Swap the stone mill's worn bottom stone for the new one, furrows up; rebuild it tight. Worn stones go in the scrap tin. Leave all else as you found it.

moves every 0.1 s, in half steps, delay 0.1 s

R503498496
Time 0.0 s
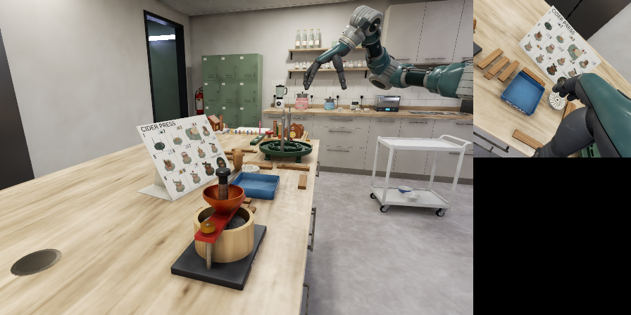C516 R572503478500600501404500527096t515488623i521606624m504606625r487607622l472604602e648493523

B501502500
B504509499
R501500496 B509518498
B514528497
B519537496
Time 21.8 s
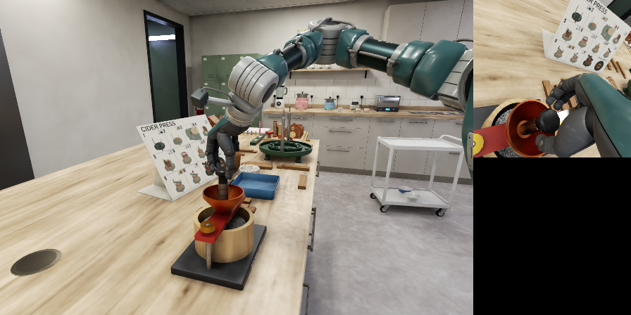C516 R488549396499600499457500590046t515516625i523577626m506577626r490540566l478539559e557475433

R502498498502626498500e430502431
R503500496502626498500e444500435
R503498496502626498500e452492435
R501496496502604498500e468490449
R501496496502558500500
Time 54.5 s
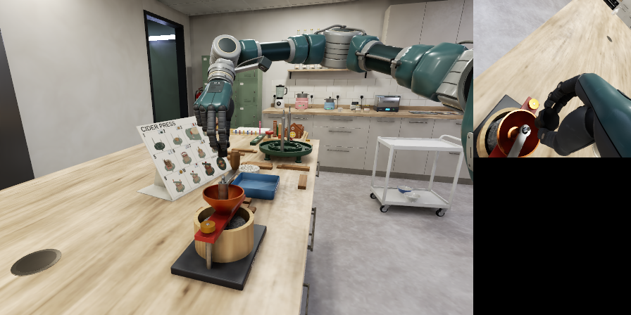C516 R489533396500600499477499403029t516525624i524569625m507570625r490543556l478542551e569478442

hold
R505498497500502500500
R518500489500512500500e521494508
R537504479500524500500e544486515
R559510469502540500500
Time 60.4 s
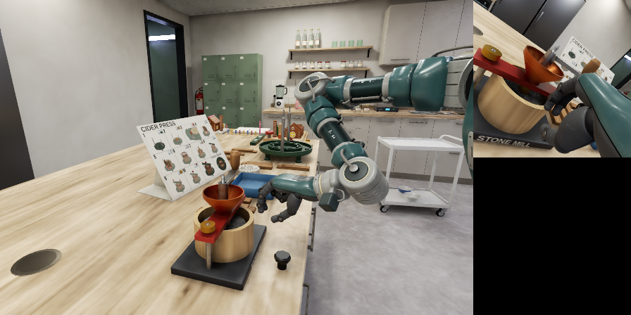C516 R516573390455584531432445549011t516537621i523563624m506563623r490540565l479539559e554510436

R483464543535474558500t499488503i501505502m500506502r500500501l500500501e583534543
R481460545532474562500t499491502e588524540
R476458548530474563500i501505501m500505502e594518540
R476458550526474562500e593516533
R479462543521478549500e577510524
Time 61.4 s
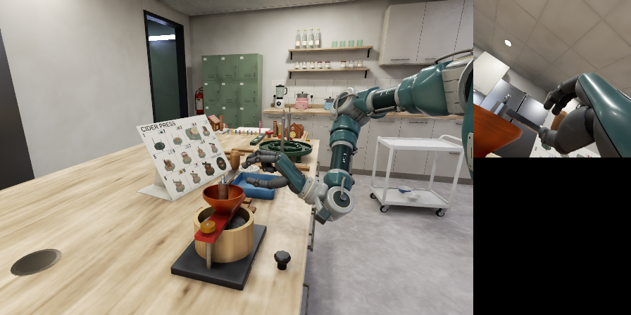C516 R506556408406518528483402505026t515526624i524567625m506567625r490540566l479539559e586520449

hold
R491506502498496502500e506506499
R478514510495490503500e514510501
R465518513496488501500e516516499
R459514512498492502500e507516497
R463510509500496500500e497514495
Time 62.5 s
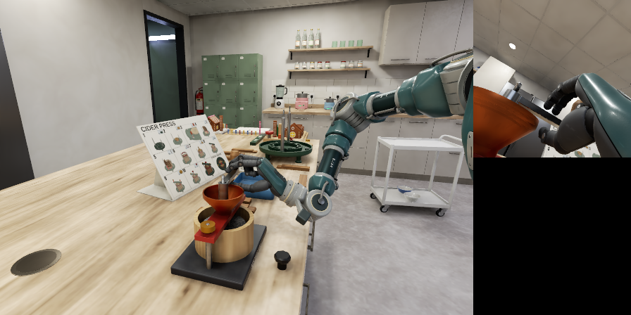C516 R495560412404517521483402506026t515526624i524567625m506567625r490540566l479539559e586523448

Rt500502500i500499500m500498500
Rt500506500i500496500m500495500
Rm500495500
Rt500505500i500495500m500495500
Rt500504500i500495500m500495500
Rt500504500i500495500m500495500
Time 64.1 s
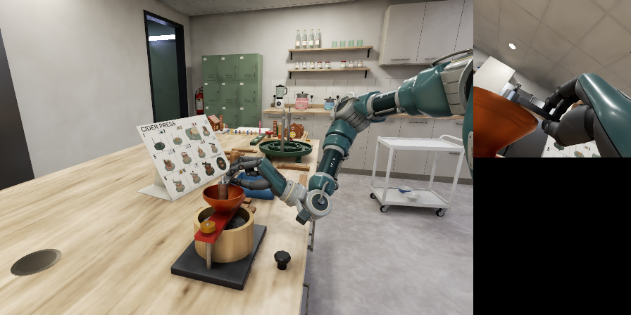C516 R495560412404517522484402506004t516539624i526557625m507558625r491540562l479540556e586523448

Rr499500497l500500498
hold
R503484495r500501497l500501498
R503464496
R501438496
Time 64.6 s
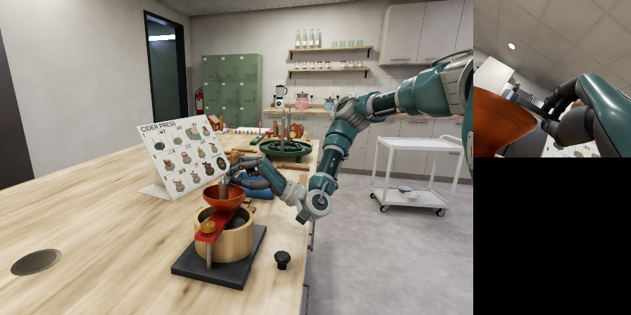C516 R495558412404518522483402506004t516538624i526556625m506557625r490541558l479540553e587522449

R503422496t505542474i493479490m499481489r499501498l500501499e526460513
R503414496
R503414496
R505422497498500500500r500502499l500501499
R506436499499500496500
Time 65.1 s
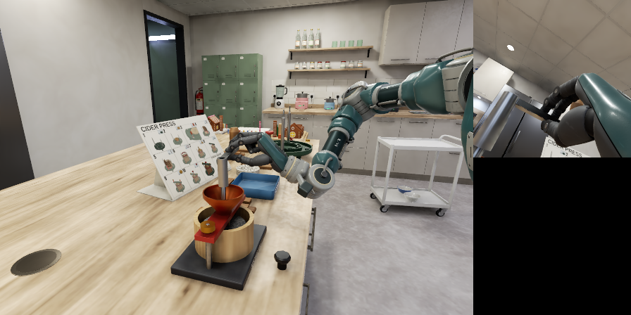C516 R495539412404518522483402506004t516538624i526556625m505557625r490542556l478541551e595513452

R515468505498502489500
R526504513495504483500
R541540521491510472500
R551560529490514459500
R557570532486516448500i493478489m499480488
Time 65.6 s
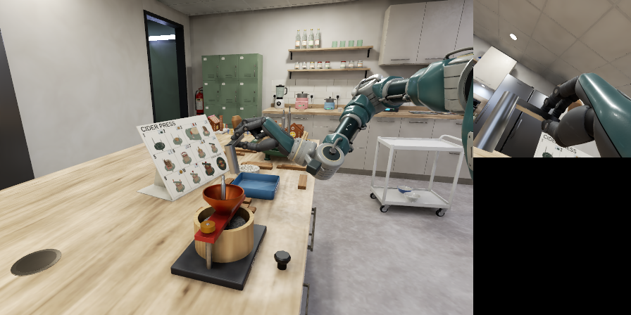C516 R500537415408530524471405511003t515538624i526556625m505558625r490543556l478542551e604510453

R556572534481518443500
R555570532477518442500
R552570533475518442500
R550568533475518442500
R550568533473520441500
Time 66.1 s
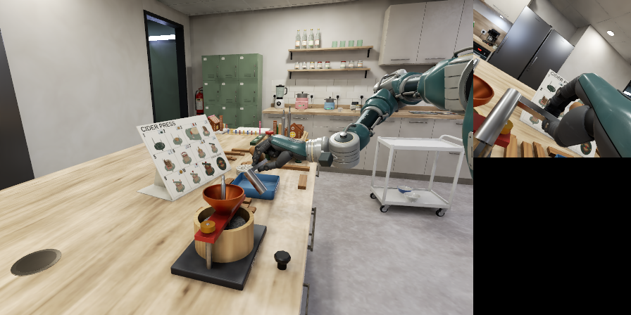C516 R515558425438573527434432532003t515539623i522557625m507557625r490543556l478542551e620506452

R550570533469520443500
R552574535466520444500
R554576537466520448500
R556576538467518450500
R552576537468516457500
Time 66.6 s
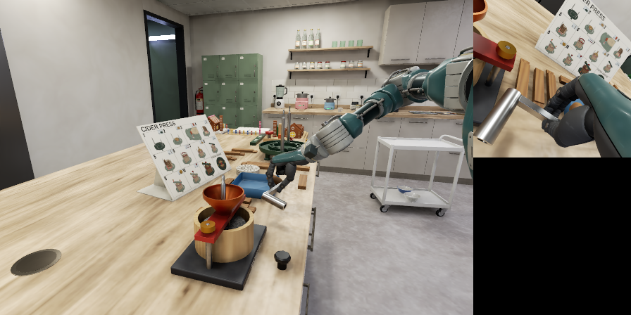C516 R529578434484598510420481557003t515539623i522558625m507557625r490543556l478542551e625504451

R548576534471514463500t505540476i497476488m498480489
R532566521479512475500
R517552508489506485500e474500507
R504536499497502493500e472498509
R502526498i495477488m500479487
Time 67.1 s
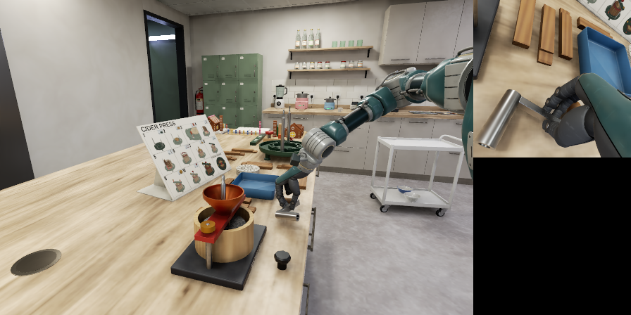C516 R539596441512599488426516565003t514539623i524557625m504558626r490543556l478542551e623505452

R502516498
Rt506541475m500481489
hold
hold
Rt503528487i498487494m499489494
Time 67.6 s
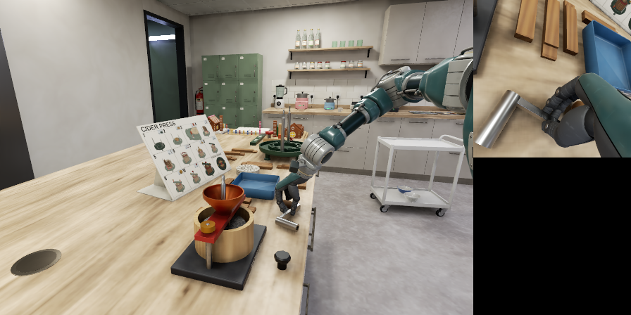C516 R539599441512599489426516566004t515538624i523556625m506557624r490543556l478542551e620505452

Rt501505498i500498499m501498499
Rt500499500i500501500m501501500
Rt500499500i500502500m501502500
R503502496t500499500i500502500m500502500
Rt500499499i500503500m500503500
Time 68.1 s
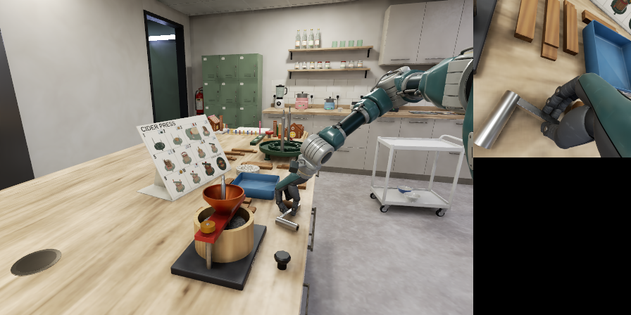C516 R539600441512599489427517566009t515534624i523558625m507558624r490543556l478542551e620505452

Rt500492499i500508500m500508500r500498502l500499502
Rt500491500i500509501m500509501r500499504l500499503
Rt500493501m500506501r500498507l500499505
Ri501506501l501499503
Ri501506500r500500504l500499502
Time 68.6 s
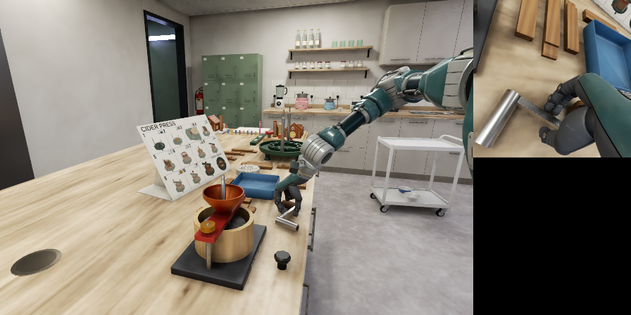C516 R540600441513599489426517566024t515527624i523565625m507567625r490542560l478541554e620505452

Rr500500502l501498503
Ri501505501r500500502
Rl501499503
Rr500500502
R500494498r500499501
R500478498r500499501l500500501
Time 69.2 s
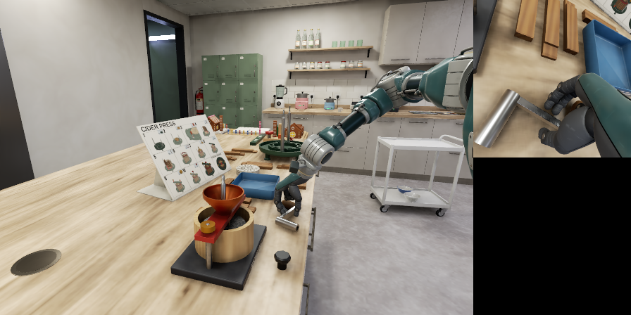C516 R540600441512599489427517566027t514526625i524568625m507567625r490541565l479539559e620505452

R501462496i500501501
R501456496i500497500
R501464496
hold
R501494496
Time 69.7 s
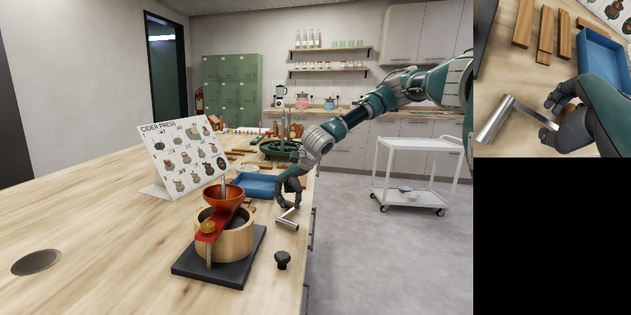C516 R539592441512599489427517566027t514526625i524569626m507567625r490540566l479539560e624504452

hold
hold
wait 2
Rt500496501i500506500m500502500
Rt500478502i500526499m500517501r500500508l501499503
Rt500457495i499547490m499539496r498518537l500504524
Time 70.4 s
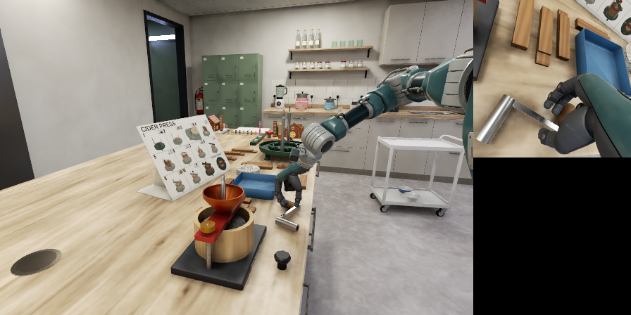C516 R539592441513599489427517566031t514524625i524571626m507568625r490540566l479539560e624504451

Rt499449486i498552483m498553487r495556548l495533544
Rt500459480i497535483m497546482r496584530l490573531
Rt499477485i498518488r500568506l490579503
Rt501491492m499511493r502540489l496552483
Rt501497497r501516492l500521483
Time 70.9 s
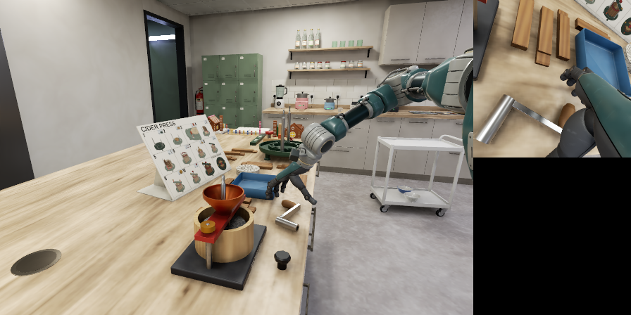C516 R539592441513599489427517566096t514465608i522629607m504630609r487623609l469617592e624504451

Rt501500500i499499501m500499501r500503500l503500500
R496486491t500507506i499493507m500492507r500494506l502499501
R487470483500498500500t500512509i500488510m500488510
R471446472502496502500t500508506i500497502m500498501r500496503l500500501
R461426463504494503500t500498498i500498501m500498501r500498501l500501499
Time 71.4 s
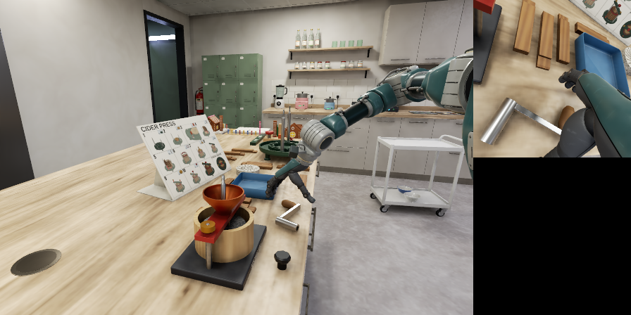C516 R538588439512599489426517565096t515472614i521621614m504622616r488622612l471619590e624504452

R456412456503492505500t500499499i500497502m500497502r500497502l501497503
R455408452503492505500i500497503l501496504
R453408452505490505500i500496503
R449410449505490505500t500502502
R444418446505490505500e436466503
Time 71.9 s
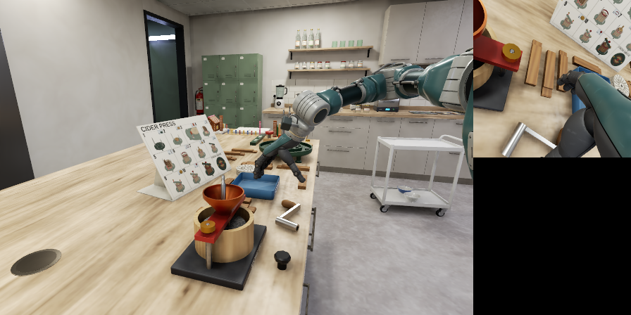C516 R526566428509599493421511560096t515472613i521618616m504619618r488619614l472615594e616501453

R439426441505490505500e422466501
R432438435505490505500t500502501e413464497
R427454428505490507500t500511504i500493503m500496501e406470491
R421468425505490507500t501500500i501500500m501500500e397474483
R419480424503490507500t500499500i500501500m500501500e395478475
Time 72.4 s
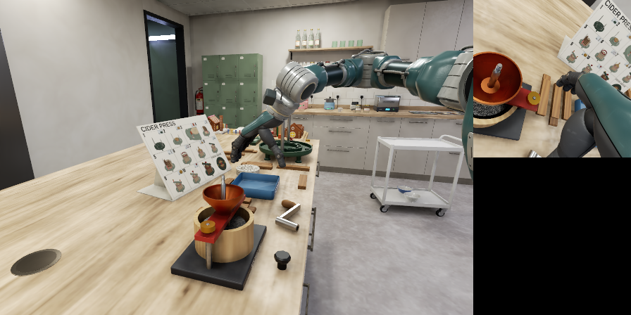C516 R506549410503600498415504553096t515480617i521614618m504616619r488619614l472615594e590491451

R421492425503492505500e400482471
R425496428503492505500e403488464
R443498441e425496468
R461498459501498504500e453498478
R482500480
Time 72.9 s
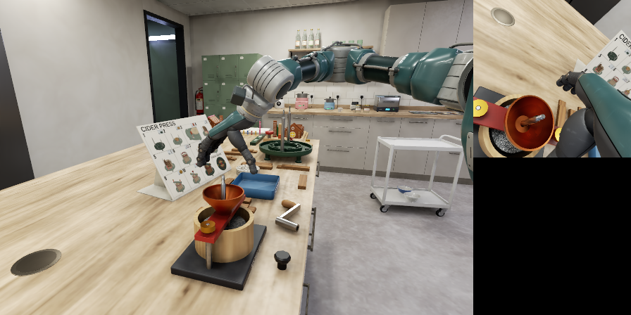C516 R490548395501600500412501548096t515476616i521617617m504619618r488619614l472615594e570488444

hold
R501498496
hold
hold
hold
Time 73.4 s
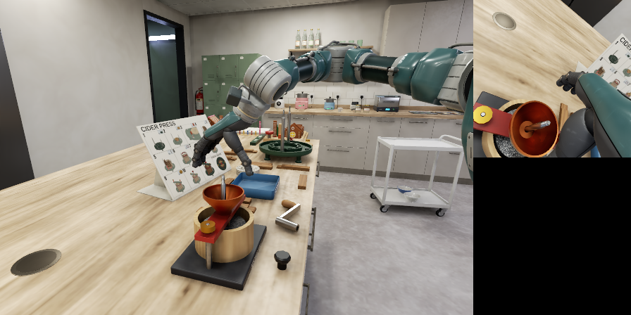C516 R488548394500600500412500548096t515476616i521617617m504619618r488619614l472615594e567488443

R500500498
R500500498
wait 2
R501512496
R503528496
R502548498
R502558498
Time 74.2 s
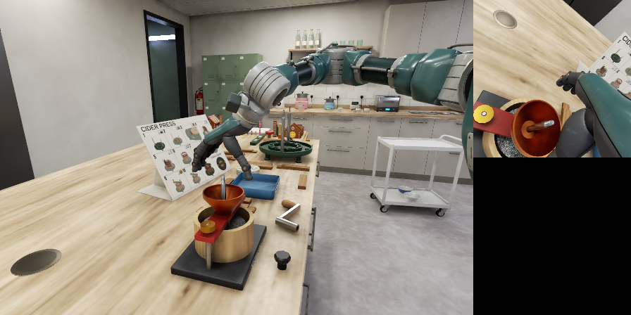C516 R488552394500600500412500548096t515476616i521617617m504619618r488619614l472615594e566489443

R500556498
R501544496e494516499
R503532496
R503520496
R503512496
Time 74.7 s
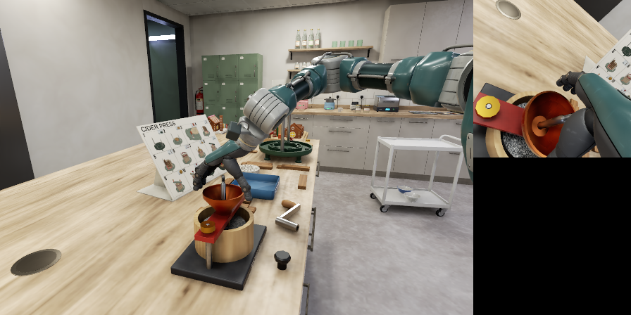C516 R488564394500600500412500548096t515476616i521617617m504619618r488619614l472615594e565495442

hold
hold
hold
Rt500506503i500494504m500494504r500494504l500495504
Rt500512507i500488507m500488507r500489507l500490508
Ri500487507m500487506r500488507l500489508
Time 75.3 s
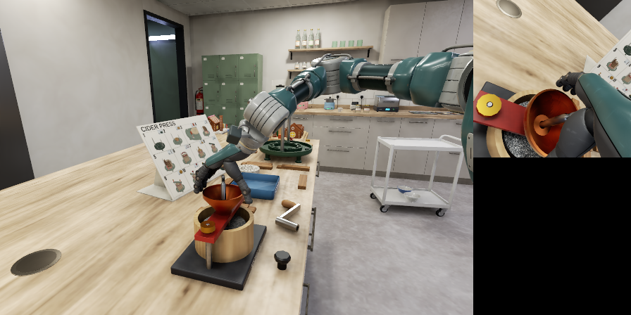C516 R488565394500600500412500548096t515478618i521615619m504616620r488616616l472613596e564496442

Ri500486505m500487504r500488504l500491506
Rt500508502i500488502m500488501r500488501l500491505
Rt500511502i500502499m500489500r500489500l500492504
Rt500501500m500495500r500495500l500497501
Rt500503501i500493501m500499500l500497502
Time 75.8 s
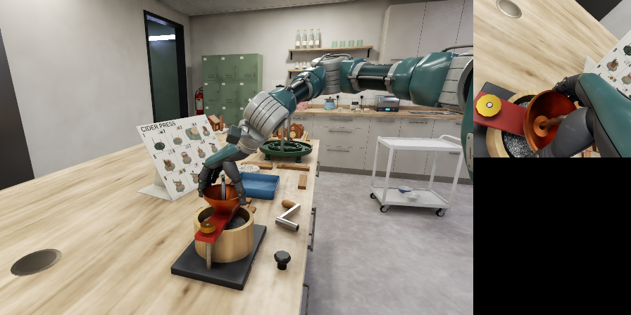C516 R488565394500600500412500548096t515491623i521605624m504599625r487599621l472597606e564496442

Rt499517503i500483503m500495500r500496501
Rt500533503i499477503m500491500r500494501
Rt500537502i499481502m500490500r500494501
Rt500540503i499477501m500485500r501493501l500499501
Ri499476501l500496502
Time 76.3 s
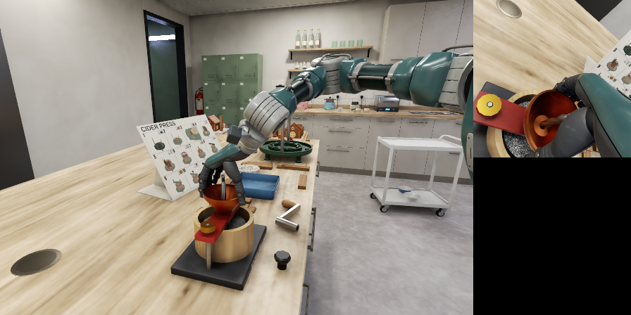C516 R488565394500600500412500548090t515493624i521598625m504598625r487599621l472595607e564495442

hold
Ri499478500r501494501
R500490498
R500470498
R500446498
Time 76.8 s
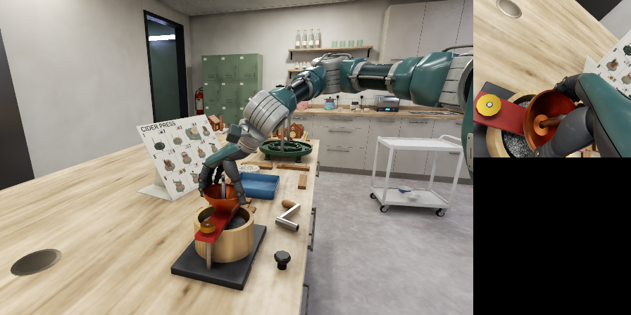C516 R488564394500600500412500548090t516491624i521597625m503597625r487598622l472591609e565495442

R501426496t498540502i499479501
R501416496e514460503
R501414496500498500500e514458501
R496420497e511462498
R493434496
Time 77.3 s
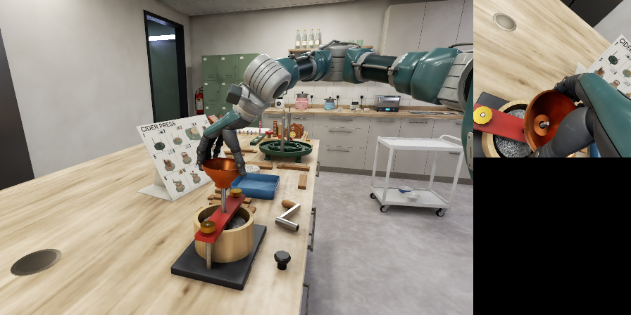C516 R488545394500600500412500548090t515491624i521597625m503597625r487598622l472591609e567487443

R473454492500502500500
R444478485500506500500
R417496479502510500500
R401506474502512500500e419500445
R399520475502514500500e422506441
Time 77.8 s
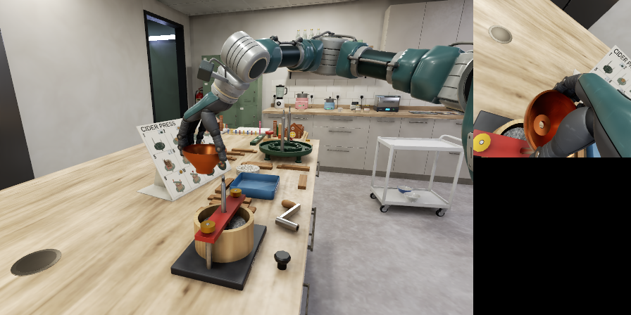C516 R475538392500600500414500552090t515491624i521597625m503597625r487598622l472591609e560483437

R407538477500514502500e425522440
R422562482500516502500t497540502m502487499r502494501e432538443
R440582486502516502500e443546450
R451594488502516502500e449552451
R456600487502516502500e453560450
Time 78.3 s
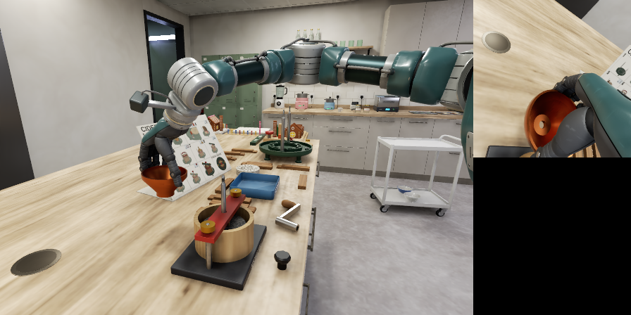C516 R454552387500600500422500562090t513492624i522597625m504597625r488599622l472591609e542489423

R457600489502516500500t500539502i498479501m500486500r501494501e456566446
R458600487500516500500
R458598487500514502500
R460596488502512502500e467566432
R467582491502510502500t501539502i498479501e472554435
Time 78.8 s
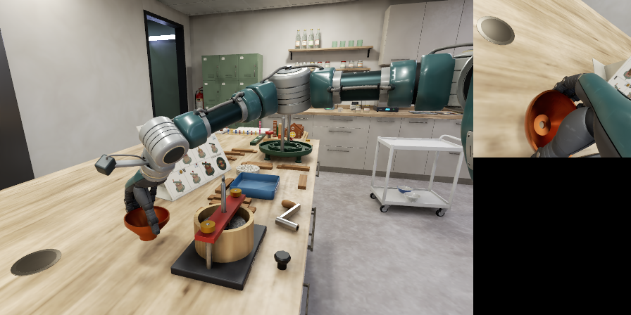C516 R443578384500600499431501572090t513492624i522597625m504597625r488599622l472591609e531505409

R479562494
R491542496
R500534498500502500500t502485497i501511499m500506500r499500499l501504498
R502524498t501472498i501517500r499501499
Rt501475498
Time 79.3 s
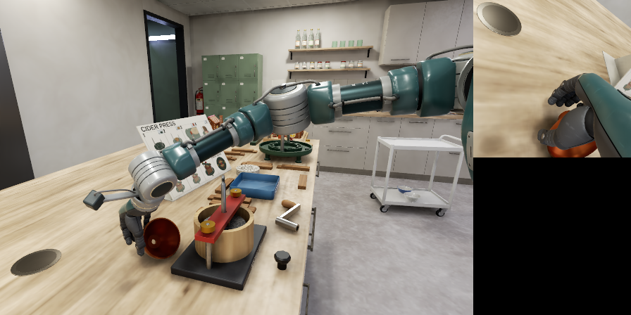C516 R438591384500600500434500575055t515516626i520585626m504589625r488594622l472593608e528515399

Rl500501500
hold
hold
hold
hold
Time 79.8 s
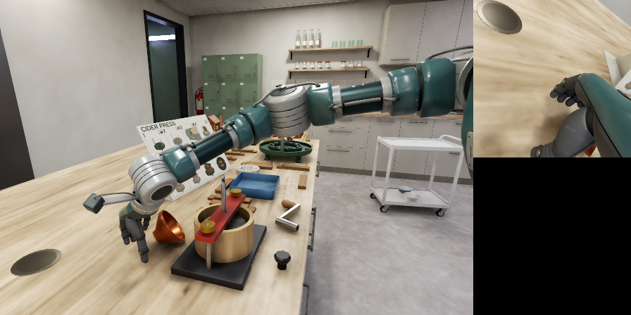C516 R438592384500600500434500575080t515499624i521594626m504594625r488594622l472595607e528516398

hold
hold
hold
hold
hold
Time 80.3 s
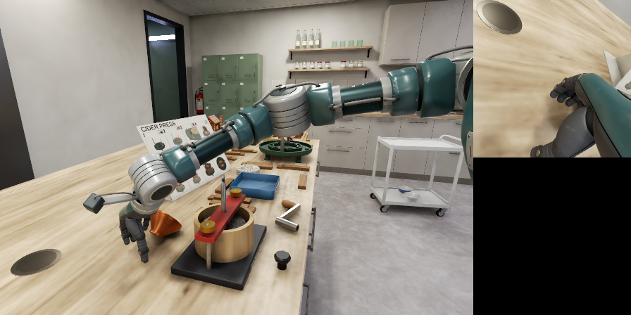C516 R438592384500600500434500575080t515499624i521594626m504594625r488594622l472595607e528516398

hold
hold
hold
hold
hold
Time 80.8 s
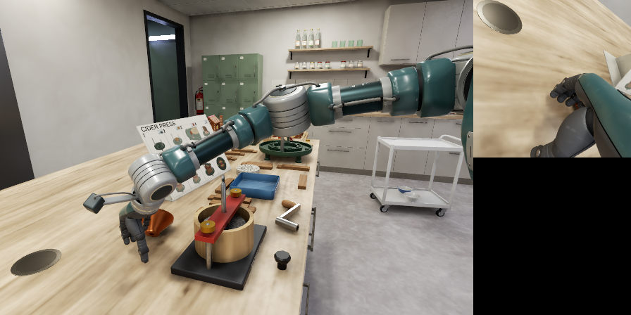C516 R438592384500600500434500575080t515499624i521594626m504594625r488594622l472595607e528516398

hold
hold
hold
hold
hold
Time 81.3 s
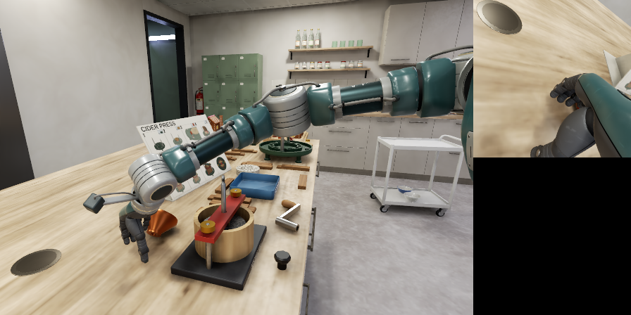C516 R438592384500600500434500575080t515499624i521594626m504594625r488594622l472595607e528516398

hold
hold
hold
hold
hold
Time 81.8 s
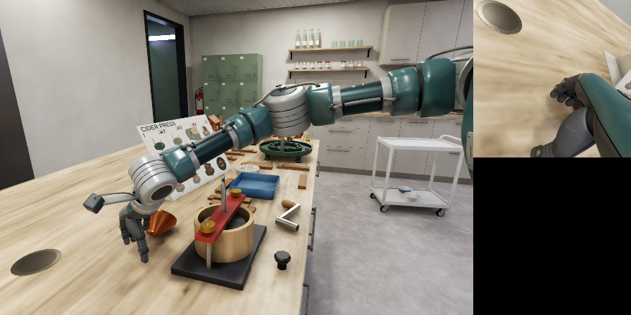C516 R438592384500600500434500575080t515499624i521594626m504594625r488594622l472595607e528516398

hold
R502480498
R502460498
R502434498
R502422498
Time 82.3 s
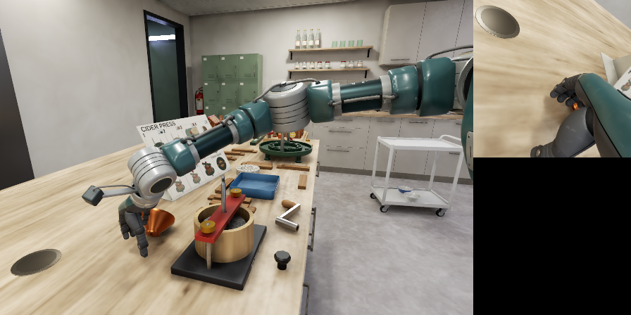C516 R438587384500600500434500575080t515499624i521594626m504594625r488594622l472595607e528514400

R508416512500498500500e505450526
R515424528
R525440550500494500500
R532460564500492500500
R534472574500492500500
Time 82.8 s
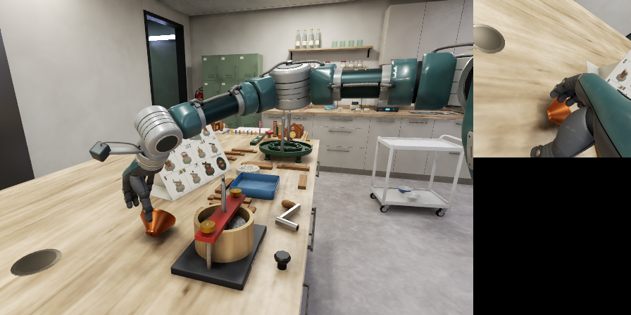C516 R442569391500600500432500573080t515499624i521594626m504594625r488594622l472595607e531502409

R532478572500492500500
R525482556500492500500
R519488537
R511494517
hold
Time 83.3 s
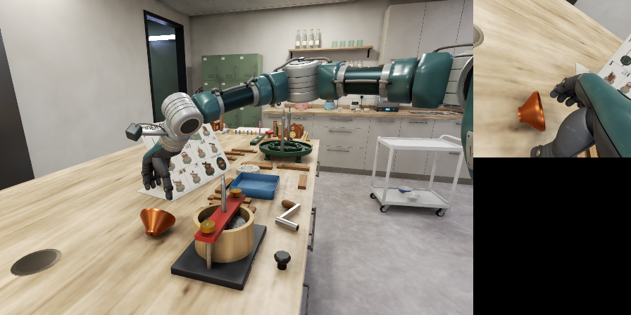C516 R448565406499600500428500569080t515499624i521594626m504594625r488594622l472595607e541500423

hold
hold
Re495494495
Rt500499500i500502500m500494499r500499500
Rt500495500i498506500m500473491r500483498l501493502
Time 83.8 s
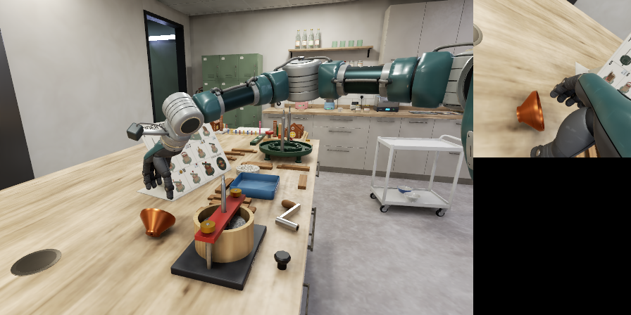C516 R448565406500600500428500569080t515499624i521594626m504594625r488594622l472595607e541499424

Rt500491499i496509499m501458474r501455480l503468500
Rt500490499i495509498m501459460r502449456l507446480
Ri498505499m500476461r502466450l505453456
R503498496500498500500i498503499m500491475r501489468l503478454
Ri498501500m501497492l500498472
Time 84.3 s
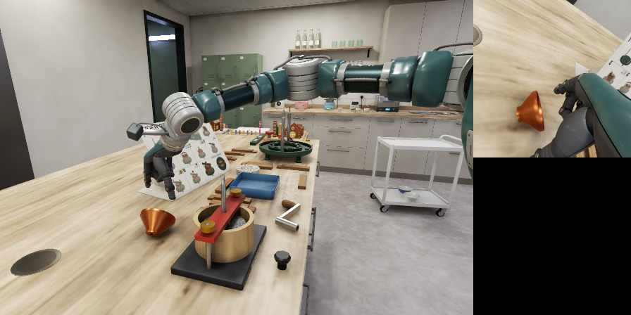C516 R448565406500600500428500569071t515489623i517605624m505544582r490540575l479537578e541498424

Rm501500496r500500498l500501493
R500500498502502500500t500508502i499497501r500500496l500501497
R496506499502514500500t500513501i500493501
R490516498500528500500t500516501i500488501m500500499
R486522499500544500500t500512500i500488500
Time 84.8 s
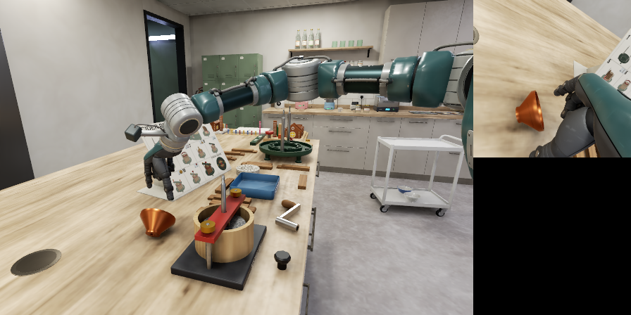C516 R447566407500600500432500573059t515498625i515599625m506544575r490540567l478539560e541499423

R484524499502554500500t500511500i500488500
R484524501502560500500t500506500i500490500
R485524501502558500500t500505500i500494500
R487520502502548500500t500503500
R490516498500534500500t501514499i501488499m500500498r500501498l501500499
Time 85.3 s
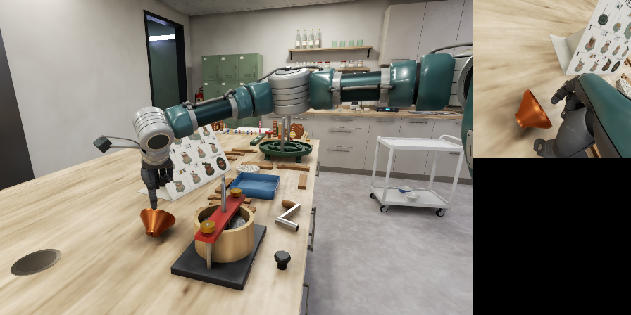C516 R443573407500600500472500596038t515510624i515583625m506544575r490540566l478539559e531506408

R496508499500518500500t500502500i500497500m500500499r500500499l501500500
Rt500498500i500501500m500499500
Rm500500501r500500501
hold
hold
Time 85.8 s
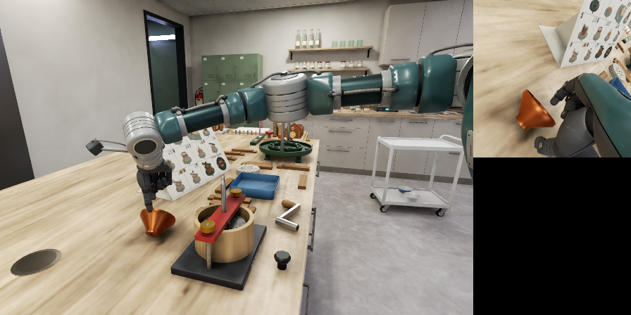C516 R442574408500600500484500599035t515512624i515581625m506543574r490540566l479539559e527509400

hold
R503510496
R503522496
R503532496
R503530495
R502522490
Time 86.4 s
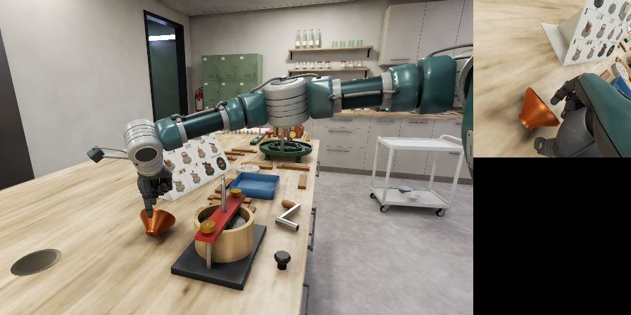C516 R442580408500600500483500599036t515512624i515582625m506544574r490540566l479539559e527512399

R501514484e492508480
R500506480e490502478
R499500477
R499498475
R501500476
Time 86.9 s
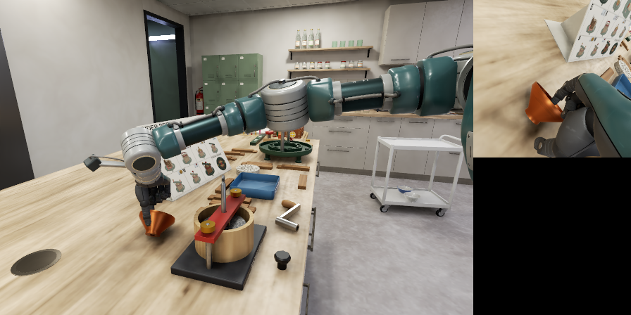C516 R441582404500600500483500599036t515512624i515582625m506544574r490540566l479539559e526512396

R500502478
R500502478
R500504478
R500504478
R500504478
